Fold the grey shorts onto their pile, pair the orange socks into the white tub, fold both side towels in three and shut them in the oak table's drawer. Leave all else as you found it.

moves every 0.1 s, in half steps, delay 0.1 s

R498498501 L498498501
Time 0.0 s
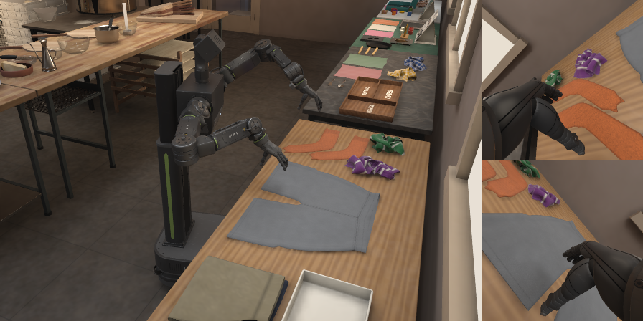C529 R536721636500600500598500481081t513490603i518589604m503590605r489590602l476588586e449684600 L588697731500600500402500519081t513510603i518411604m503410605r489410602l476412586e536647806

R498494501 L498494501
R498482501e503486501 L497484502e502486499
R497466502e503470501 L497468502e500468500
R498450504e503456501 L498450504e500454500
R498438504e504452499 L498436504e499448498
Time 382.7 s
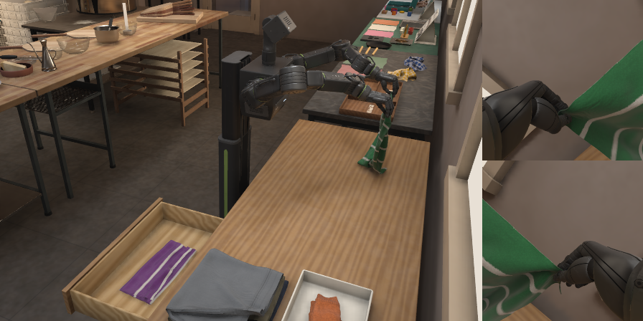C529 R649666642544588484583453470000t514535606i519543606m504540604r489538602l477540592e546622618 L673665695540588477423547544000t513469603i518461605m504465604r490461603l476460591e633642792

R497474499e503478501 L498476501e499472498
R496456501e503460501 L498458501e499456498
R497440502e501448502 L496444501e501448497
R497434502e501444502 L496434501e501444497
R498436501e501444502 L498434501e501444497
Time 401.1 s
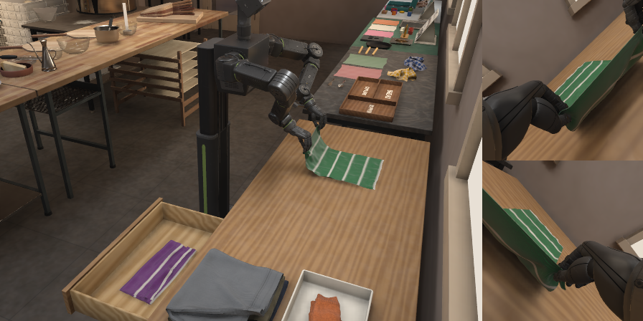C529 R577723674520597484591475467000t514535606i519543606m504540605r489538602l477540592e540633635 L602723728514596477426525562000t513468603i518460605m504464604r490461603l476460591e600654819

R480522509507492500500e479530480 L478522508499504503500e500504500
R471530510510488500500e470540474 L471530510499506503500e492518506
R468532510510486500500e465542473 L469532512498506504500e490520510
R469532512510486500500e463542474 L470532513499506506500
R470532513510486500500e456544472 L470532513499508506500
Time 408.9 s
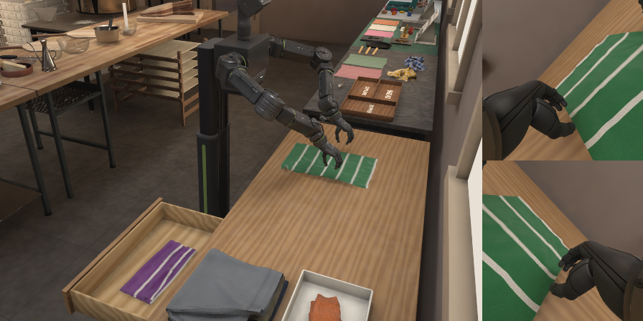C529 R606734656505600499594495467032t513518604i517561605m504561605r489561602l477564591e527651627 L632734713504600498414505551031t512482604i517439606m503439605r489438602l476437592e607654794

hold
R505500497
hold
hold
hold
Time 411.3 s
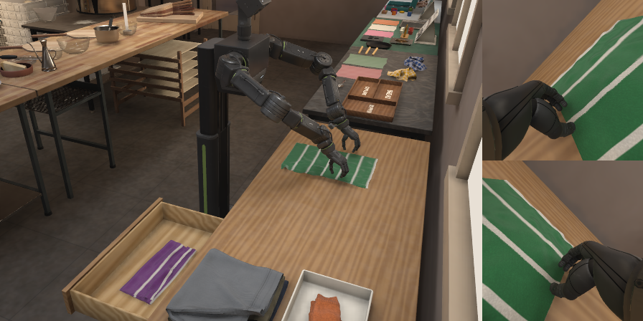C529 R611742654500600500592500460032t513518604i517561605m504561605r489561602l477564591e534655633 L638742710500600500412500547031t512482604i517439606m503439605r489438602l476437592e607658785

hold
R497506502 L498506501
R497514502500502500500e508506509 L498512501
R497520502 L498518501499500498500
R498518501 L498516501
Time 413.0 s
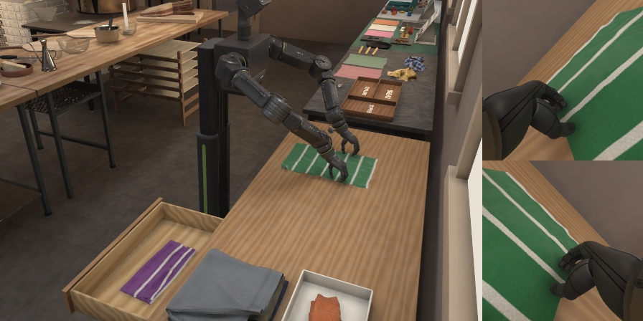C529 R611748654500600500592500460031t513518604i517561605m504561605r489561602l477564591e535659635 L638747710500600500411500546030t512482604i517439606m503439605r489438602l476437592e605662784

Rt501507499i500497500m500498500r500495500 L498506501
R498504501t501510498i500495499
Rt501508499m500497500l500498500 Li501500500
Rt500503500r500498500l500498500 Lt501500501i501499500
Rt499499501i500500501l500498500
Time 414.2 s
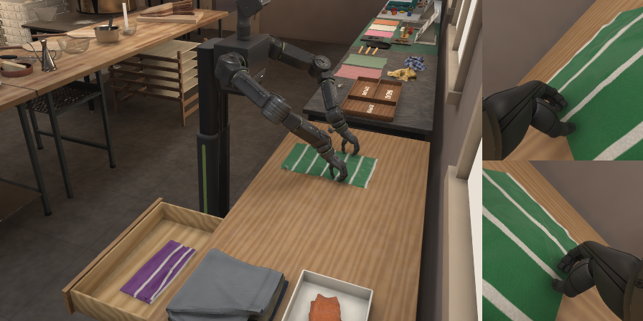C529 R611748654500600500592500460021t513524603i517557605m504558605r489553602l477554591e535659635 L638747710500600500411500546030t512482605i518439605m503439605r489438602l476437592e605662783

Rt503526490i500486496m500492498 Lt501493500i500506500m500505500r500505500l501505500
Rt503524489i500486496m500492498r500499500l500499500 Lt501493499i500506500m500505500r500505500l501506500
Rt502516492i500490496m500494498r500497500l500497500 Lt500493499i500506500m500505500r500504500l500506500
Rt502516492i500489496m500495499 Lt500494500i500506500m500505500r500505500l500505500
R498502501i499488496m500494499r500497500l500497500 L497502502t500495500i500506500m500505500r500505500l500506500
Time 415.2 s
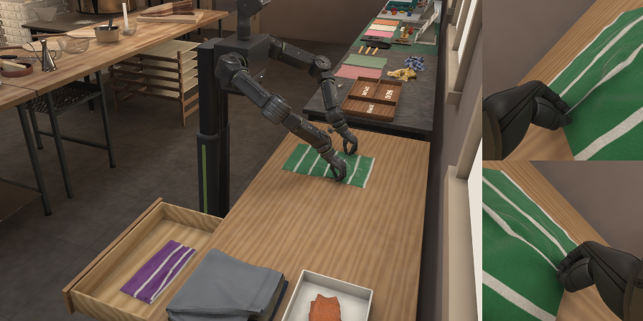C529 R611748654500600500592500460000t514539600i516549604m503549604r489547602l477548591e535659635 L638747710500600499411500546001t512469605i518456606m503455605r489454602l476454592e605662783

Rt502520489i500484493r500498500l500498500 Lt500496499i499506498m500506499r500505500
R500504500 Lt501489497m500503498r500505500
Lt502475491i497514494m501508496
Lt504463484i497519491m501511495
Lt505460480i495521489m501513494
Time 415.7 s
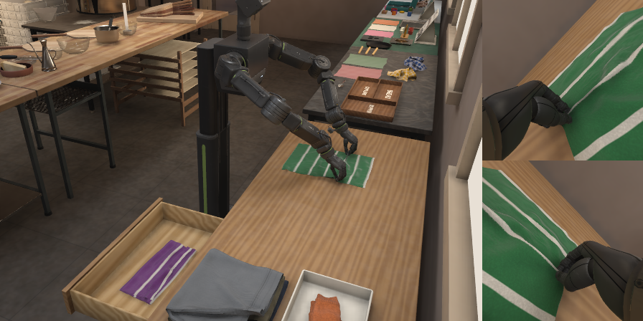C529 R611748654500600500592500460000t514539601i516549605m504549605r489545602l476546591e535659635 L638747710500600500411500546000t512468606i520457606m503456606r489461602l476460592e605662783

L498504501i494520490
Lt505461480i496522489
R497502499
hold
R497504499
Rm500491497
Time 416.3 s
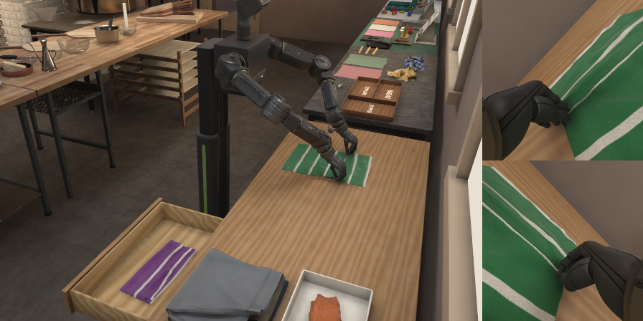C529 R611748654500600500592500460000t514539601i516549605m504549605r489544602l477546591e535659635 L638747710500600500411501546000t512466606i518457606m503457607r489462602l476460592e605662783

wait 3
L499506503
hold
R497502499
hold
hold
R496484501499502498500r500499500 L497486502
R494464502i500483493 L495468503501502497500
R495448503499500496500t503521489m500491496l500499500 L495452503499502496500
R492442503498500494500 L493444505
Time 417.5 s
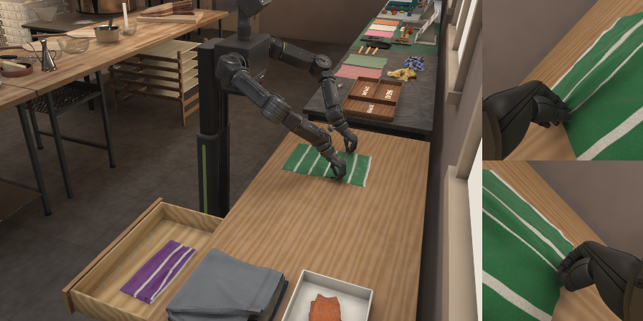C529 R610744654501600499591499459000t513539601i515549605m503548605r489544602l477546591e534658634 L638744710501600500412501547000t512465606i518457606m503457607r489462602l476460592e606661785

R491442504498500494500t503521488e490468482 L492442506497500495500
R489444505498500494500i503482493 L489444505497500495500
R489446505497500495500 L489446505497500495500e507470517
R489446505497500495500t502521488m501491496r500499500 L491448504497500495500
R489446505497500495500l500499500 L491446504497500495500
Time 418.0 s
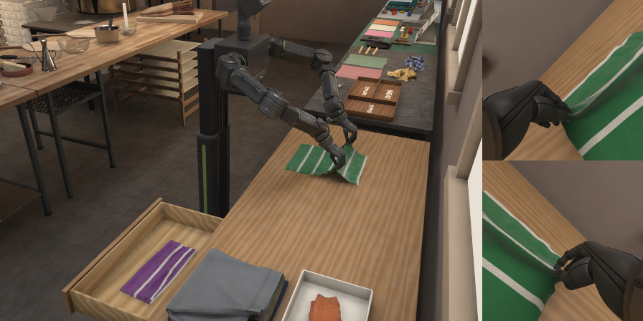C529 R609732655505600498591494459000t515541600i523547605m503545604r489543602l476545591e531651629 L636732711505600498412505547000t511465605i518458606m503457607r489462602l476460592e607655790

R489446505498500494500 L489448505498500494500
R489446505498500494500t501519489r500499500 L489446505498500494500
R489448505498500494500l500499500 L489446505498500494500
R489446505498500494500m501494497e490474490 L489446505497500495500e503472515
R489446505497500495500r500499500e492472491 L489448505497500495500
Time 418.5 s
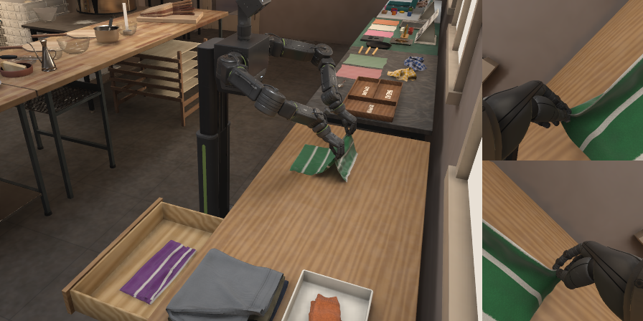C529 R607721656510599496591489460000t516542600i524547605m503544604r489542602l476544591e527646626 L634721712509599496412510547000t510465605i518458606m503457607r489462602l476460592e608649794

R489446505495500493500t501519489e488472489 L489446505495500493500
R489448505495500493500e490478492 L489446505
R489448505498500494500e486476490 L489446505498500494500
R489446505498500494500m501493497l500499500 L489446505498500494500
R489444505498500494500t501519488 L489446505497500492500
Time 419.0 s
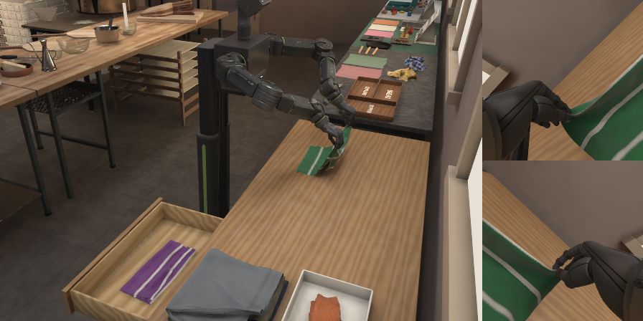C529 R605709657515599494590484460000t516543601i524547605m503545604r489541602l476543591e524640624 L632709712514599493413515547000t510465605i518458606m503457607r489462602l476460592e609643798

R487442506497500492500i492484493 L487442506494500492500
R487440506496500491500 L487440506494500492500
R486440507496500491500t501520488 L486440507494500492500
R487440506496500491500r500499500e487474495 L487440506497500492500e499472513
R486442507495500493500e491474497 L486440505497500492500e501472509
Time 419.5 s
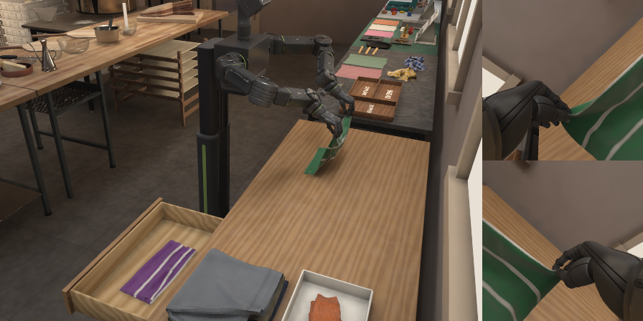C529 R603696658521597491589478460000t516542601i524546605m504544604r489541602l476542591e520636621 L630696714519598490414522546000t510465605i518458605m503457607r489462602l476460592e608639802

R486440505494500492500e488472496 L487440506496500491500e500474510
R486440505496500491500e487476495 L487440506494500492500e494474512
R487440506496500491500 L487442506494500492500
R486440507497500492500 L485440506496500491500
R486442507497500492500 L486440507496500491500
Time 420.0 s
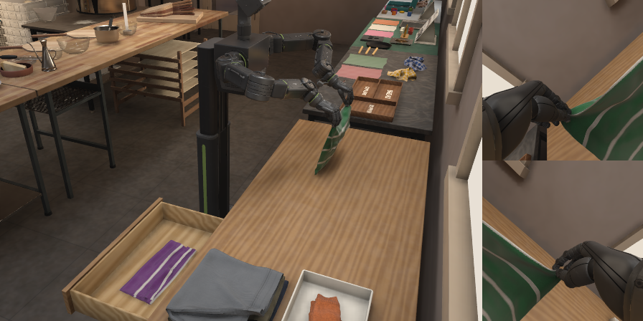C529 R601683659527596488587470461000t516542601i525547605m504544605r489540602l476542591e516630620 L628683715525596486415529545000t510465605i518458605m503457607r489462602l476460592e608633805

R487444506497500492500 L487444506497500492500
R491460504m500492496 L491460504497500495500
R494480502498500497500
hold
R498498501
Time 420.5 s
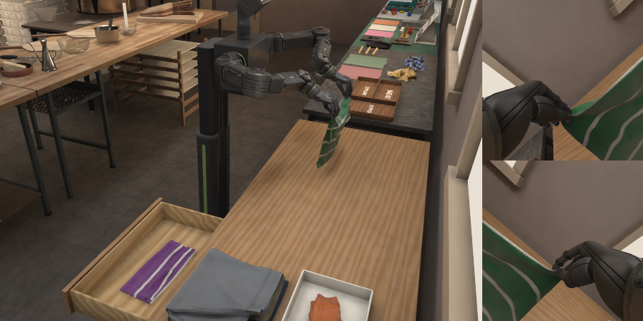C529 R599675659531594486586466462000t516542601i525546605m503543604r489540602l476542591e514627619 L626675715530594484417534544000t510465605i518458605m503457607r489462602l476460592e607629807

Ri492484493l501499500
hold
hold
Ri495482492
Rt503520488
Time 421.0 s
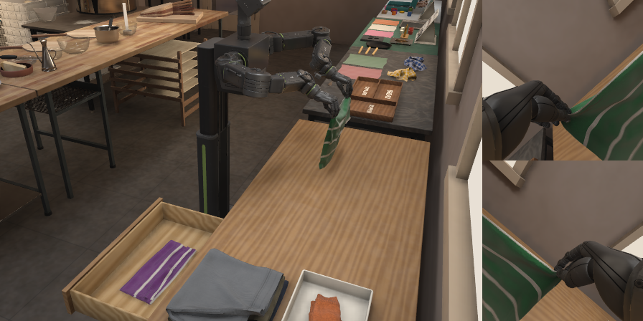C529 R599674659531594486586466462000t514543601i520547606m503543604r489540602l477542591e514627619 L626675715530594484417534544000t510465605i518458605m503457607r489462602l476460592e607629807

hold
Rr500499500
Rt502521487i494482492
hold
hold
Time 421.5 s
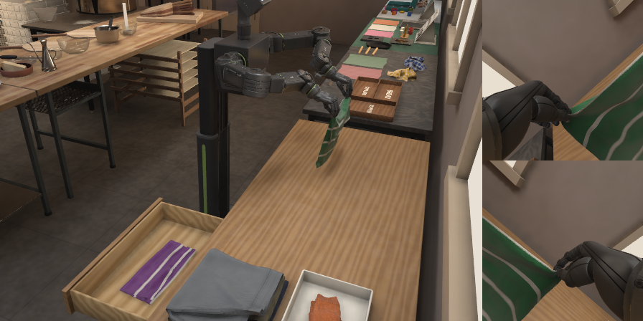C529 R599675659531594486586466462000t514543601i520547606m503543604r489540602l477541591e514627619 L626675715530594484417533544000t510465605i518458605m503457607r489462602l476460592e607629807

Ri497480491
Rl500499500
hold
Rm502493496
hold
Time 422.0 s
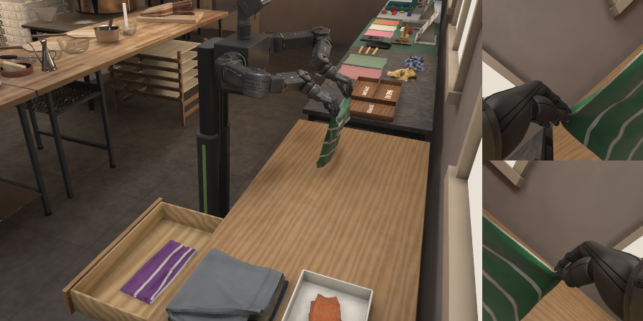C529 R599675659531594486586466462000t514543601i519548606m502543604r489539602l477541591e514627619 L626675715530594484417533544000t510465605i518458605m503457607r489462602l476460592e607629807

hold
Rm500492496
hold
hold
hold
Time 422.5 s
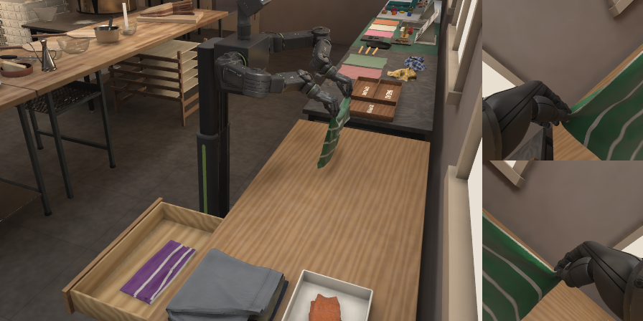C529 R599675659531594486586466462000t514543601i520547606m502543605r489539602l477541591e514627619 L626675715530594484417534544000t510465605i518458605m503457607r489462602l476460592e607629807

Rt503521487
hold
hold
hold
Rr500499500
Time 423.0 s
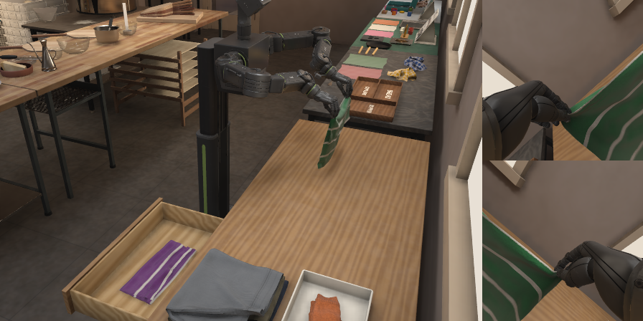C529 R599675659531594486586466462000t514543601i520548606m502543605r489539602l477541591e514627619 L626675715530594484417534544000t510465605i518458605m503457607r489462602l476460592e607629807

hold
hold
hold
hold
hold
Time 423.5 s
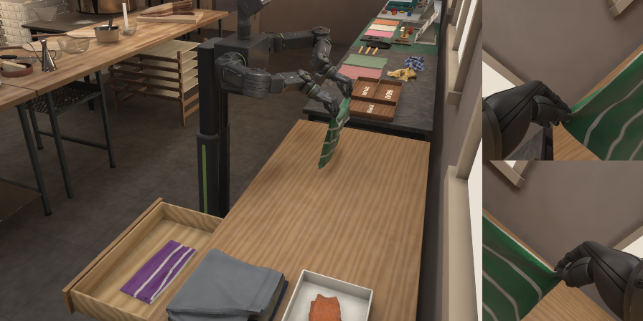C529 R599675659531594486586466462000t514543601i520548606m502543605r489538602l477541591e514627619 L626675715530594484417534544000t510465605i518458605m503457607r489462602l476460592e607629807

hold
B499499500
B497495500
B495490500
B493485499
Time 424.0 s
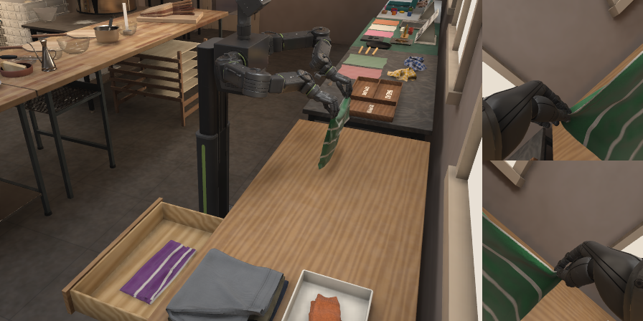C529 R598675659531594486586466462000t514543601i520548606m502543605r489538602l477541591e513627619 L626675715529594484417533544000t510465605i518458605m503457607r489462602l476460592e606629807

B490481499
B487476499
B485471499
B483467498
B481464498
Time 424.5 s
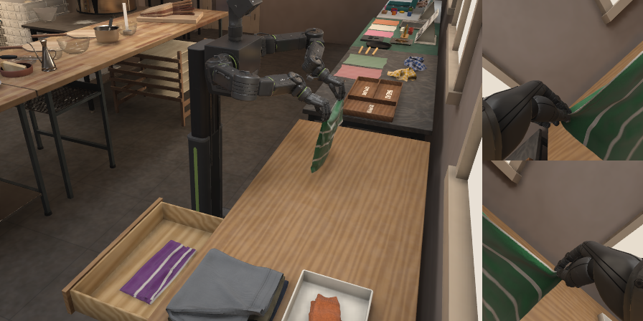C529 R587674650531594486586466462000t514543601i520548606m502543605r489538602l477541591e503627611 L614675706529594484417534545000t510465605i518458605m503457607r489462602l476460592e597629799

B479460498
B477455499
B475452498
B473449498
B471446497
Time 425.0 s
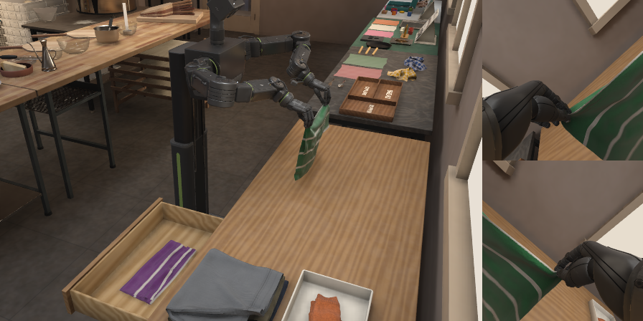C529 R565675634531594486586466461000t514543601i520548606m502543605r489538602l477541591e482627596 L593675689529594484417533545000t510465605i518458605m503457607r489462602l476460592e577629783

B470443498
B469440497
B468438497
B466436497
B466435498
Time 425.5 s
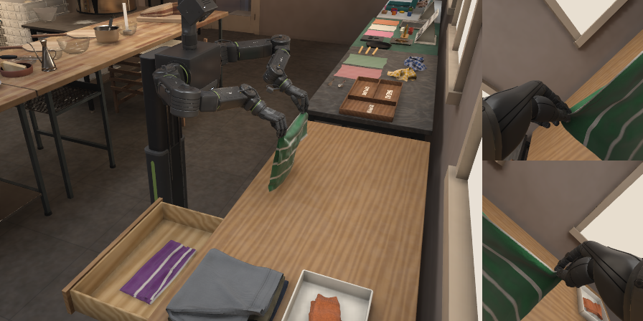C529 R536675612531594486585466460000t514543601i520548606m502543605r489538602l477541591e453627576 L565675667529594484418533546000t510465605i518458605m503457607r489462602l476460592e550629762

B465434498
B465433497
B464432497
B464432497
B464432497
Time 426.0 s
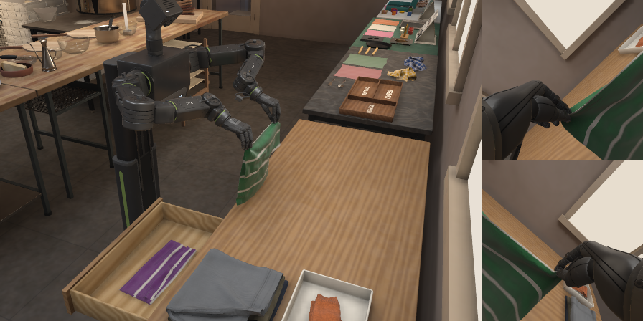C529 R503675588531594485585466459000t514543601i520548606m502543605r489538602l477541591e420627552 L532675642529594483418533547000t510465605i518458605m503457607r489462602l476460592e518629737

B465432497
B465433497
B465435497
B466436497
B467437497
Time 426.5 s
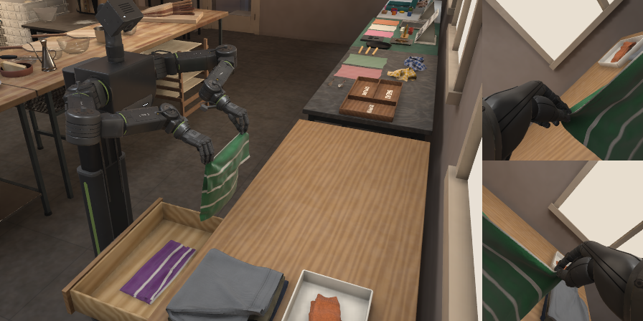C529 R469675563531594485584466458000t514543601i520548606m502543605r489538602l477541591e385627529 L498675618529594483419533548000t510465605i518458605m503457607r489462602l476460592e486629713

B469439498
B470442498
B471445498
B472447497
B474450498
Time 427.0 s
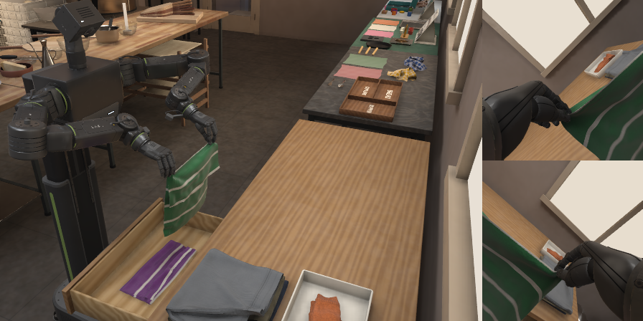C529 R439675542530594485584466458000t514543601i520548606m502543605r489538602l477541591e355627509 L469675597529594483419533548000t510465605i518458605m503457607r489462602l476460592e457629691

B476454498
B478458498
B480462498
B482465499
B484470499
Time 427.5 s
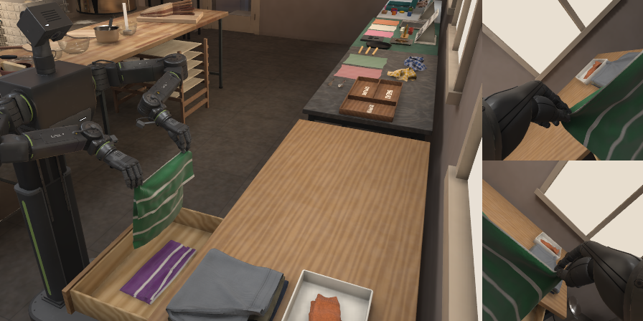C529 R417675527530594485584466457000t514543601i520548606m502543605r489538602l477541591e332627493 L448675581529594483420534549000t510465605i518458605m503457607r489462602l476460592e435629675

B486474499
B489479499
B491483499
B494488499
B496492500
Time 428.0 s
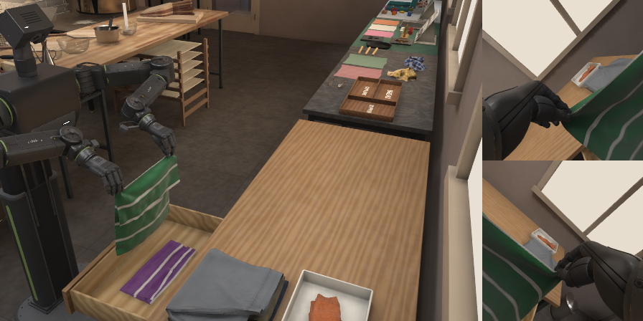C529 R405675519530594485584466457000t514543601i520548606m502543605r489538602l477541591e319627485 L436675573529594483420534549000t510465605i518458605m503457607r489462602l476460592e423629667

hold
hold
hold
hold
hold
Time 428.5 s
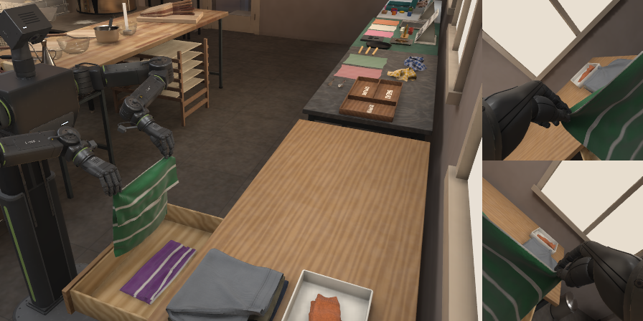C529 R405675519530594484584466457000t514543601i520548606m502543605r489538602l477541591e317627484 L436675573529594483420533549000t510465605i518458605m503457607r489462602l476460592e422629666

hold
hold
hold
hold
hold
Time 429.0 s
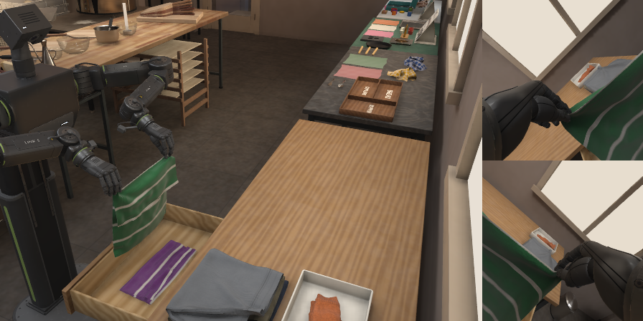C529 R404675519530594484584466457000t514543601i520548606m502543605r489538602l477541591e317627484 L435675573529594483420534549000t510465605i518458605m503457607r489462602l476460592e422629666

hold
hold
hold
hold
hold
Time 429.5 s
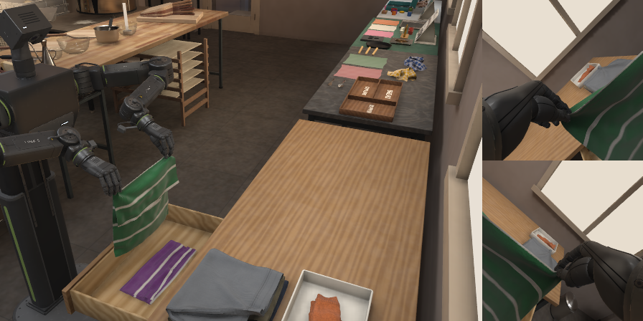C529 R404675519530594484584466457000t514543601i520548606m502543605r489538602l477541591e317627484 L435675573529594483420534549000t510465605i518458605m503457607r489462602l476460592e422629666

hold
hold
hold
hold
hold
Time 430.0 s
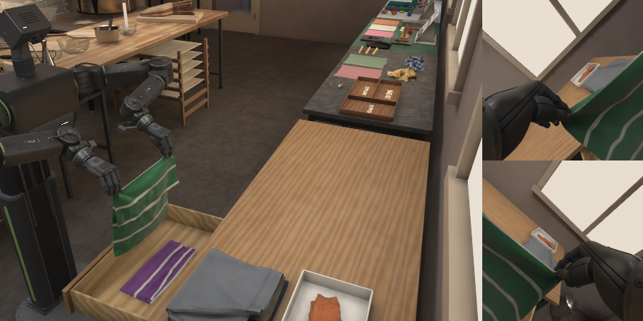C529 R405675519530594484584466457000t514543601i520548606m502543605r489538602l477541591e317627484 L435675573529594483420534549000t510465605i518458605m503457607r489462602l476460592e422629666

hold
R498502501 L498502501
R496514505 L496514505
R495530506501500502500 L493530507501500502500
R492540510 L492542510
R492544510501500502500 L492546510501500502500
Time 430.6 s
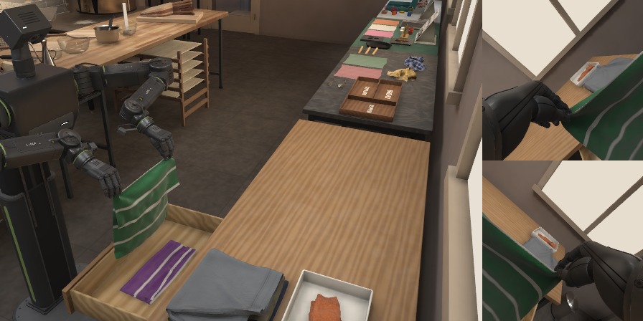C529 R404678519530594485584467457000t514543601i519548606m502543605r489538602l477541591e318628484 L435678573528594483419533549000t510465605i518458605m503457607r489462602l476460592e422631666

R492546510501500502500 L492544510501500502500
R491546508502500503500 L492544510
R491546508e512518504 L492544510501500502500e500520500
R492544510499500503500 L492546510501500502500e499518496
R492546510499500503500 L491546508502500503500
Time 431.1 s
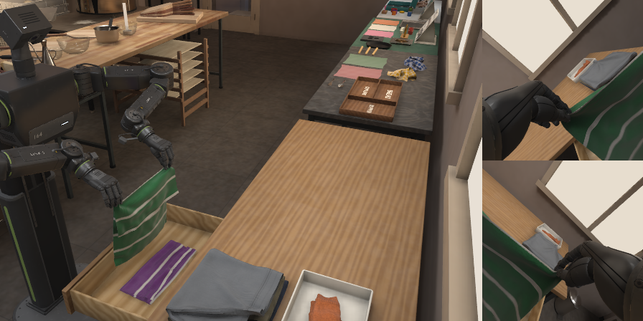C529 R403688521528595486584469456000t514543601i520548606m502543605r489538602l477541591e319633484 L434688575527595484419531550000t510465605i518458605m503457607r489462602l476460592e422636666

R494546509 L491546508
R493546507502500503500 L492544510
R492546510 L492546510501500502500
R492544510 L492546510
R492544510501500502500 L492546510502500503500
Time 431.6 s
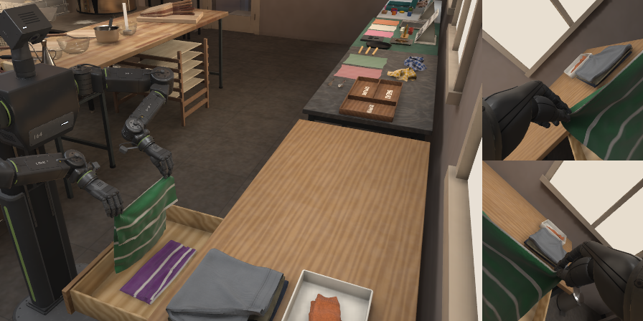C529 R402699523526596487585471456000t514543601i520548606m502543605r489538602l477541591e322638485 L432699577525596485418529550000t510465605i518458605m503457607r489462602l476460592e421641666

R491544508e512520506 L492544510
R493542507502500503500 L491542508
R495530506 L493530507
L495514503
Le502494496
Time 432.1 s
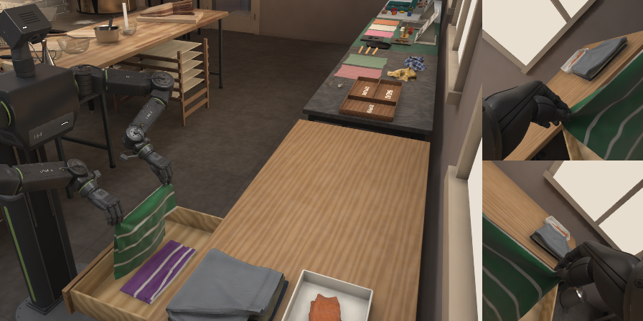C529 R401707525524596488586473456000t514543601i520548606m502543605r489538602l477541591e324643486 L431707579524596486418528550000t510465605i518458605m503457607r489462602l476460592e421646666

hold
hold
hold
hold
hold
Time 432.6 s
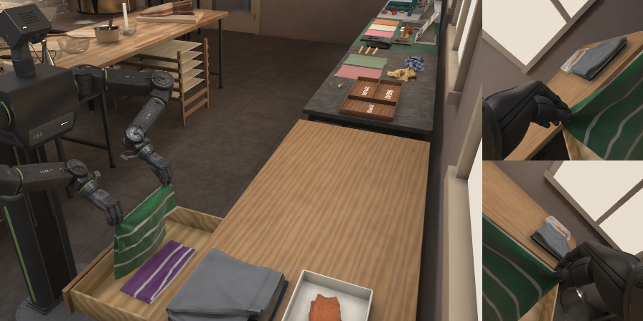C529 R401707525524596488586473456000t514543601i520548606m502543605r489538602l477541591e324643486 L431708579524596486418528550000t510465605i518458605m503457607r489462602l476460592e421646666

hold
R497500499
hold
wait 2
R499510498 L502512499
R504524495499502498500 L505524497
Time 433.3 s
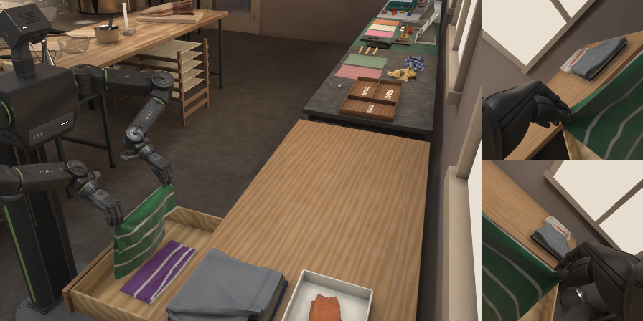C529 R401708524524596488586473456000t514543601i520548606m502543605r489538602l477541591e324643486 L431707579524596486418528550000t510465605i518458605m503457607r489462602l476460592e421646666

R505534494 L508536494499500503500
R509536492 L509536492
R513532491 L515532490
R521526488 L521524488
R525520487 L524520486
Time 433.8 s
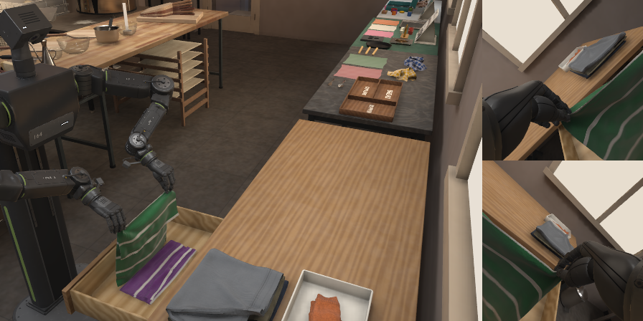C529 R402714523525596487585472455000t514543601i520548606m502543605r489538602l477541591e325647487 L433714577523596486418527550000t510465605i518458605m503457607r489462602l476460592e421649664

R527518486e518504509 L525520487
R526518485 L525520487
R526520485 L527520486
R524520486 L527518486e503502476
R525520487 L527520486e502506474
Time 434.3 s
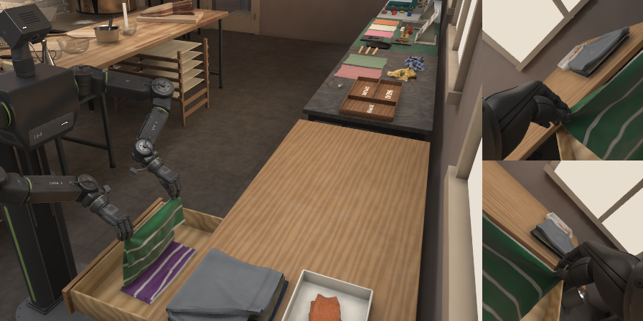C529 R409719520525596487585472455000t514543601i520548606m502543605r489538602l477541591e328649489 L439719574523596486418527550000t510465605i518458605m503457607r489462602l476460592e421652661

R525520487 L527520486
R526522485 L524524486
R526524485499500503500 L525524487
R526526485 L525526487
R525526487 L525526487501500502500
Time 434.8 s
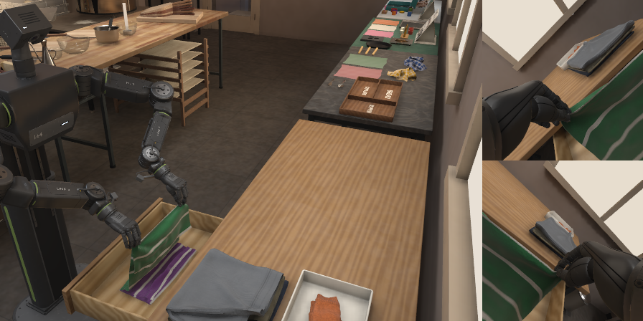C529 R415724516524596487585473455000t514543601i520548606m502543605r489538602l477541591e331651491 L445724570523596486418527550000t510465605i518458605m503457607r489462602l476460592e421653656

R524526486 L527526486
R527524486e524510517 L524524486
R526524485500500500500 L524524486
R527524486501500502500 L525524487500500500500
R524524486 L527524486e497510468
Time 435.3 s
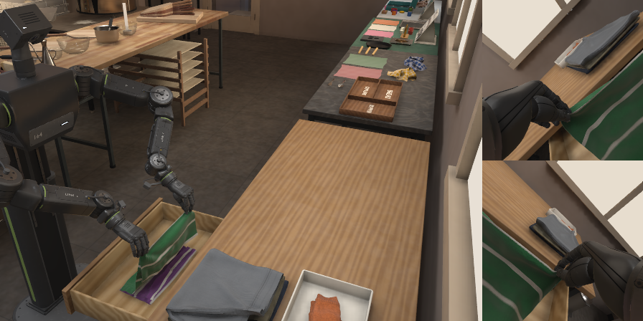C529 R421730513523596487585473455000t514543601i520548606m502543605r489538602l477541591e336654494 L451730567522597486417526550000t510465605i518458605m503457607r489462602l476460592e420657652

R523524487501500502500 L525524487501500502500
R521524488 L523524487
R521522488501500502500 L519524489502500503500
R521522488501500502500 L519524489
R521522488502500503500 L520522491501500502500
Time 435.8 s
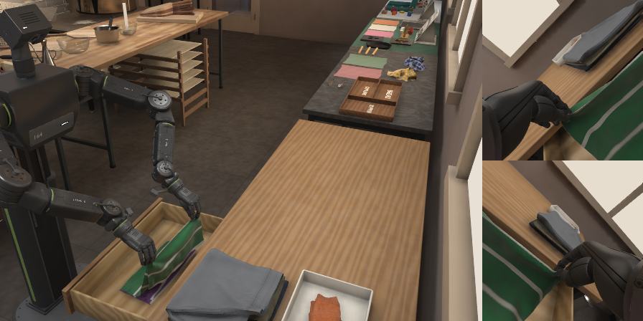C529 R426736510522597488586475455000t514543601i520548606m502543605r489538602l477541591e339657498 L457736564520597487417524551000t510465605i518458605m503457607r489462602l476460592e419659646

R521524488 L522522490501500502500
R521522488 L521522488501500502500
R519522489501500502500 L521522488502500503500
R519522489 L519522489
R519520489501500504500 L519520489
